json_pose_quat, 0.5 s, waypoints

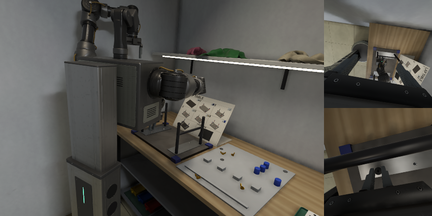R 445 73 52, 10 26 -96, 94 -35 0, 19. L 450 260 527, 0 0 -100, 90 -44 0, 110. Base. Camera -601 -594 573, 83 47 -29, 51 -86 6
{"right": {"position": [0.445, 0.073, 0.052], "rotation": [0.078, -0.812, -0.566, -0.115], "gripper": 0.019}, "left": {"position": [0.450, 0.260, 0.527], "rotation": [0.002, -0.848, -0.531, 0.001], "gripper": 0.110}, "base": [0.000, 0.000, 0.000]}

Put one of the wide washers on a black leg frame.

{"right": {"position": [0.445, 0.070, 0.048], "rotation": [0.077, -0.813, -0.566, -0.115], "gripper": 0.000}, "base": [0.000, 0.000, 0.001]}
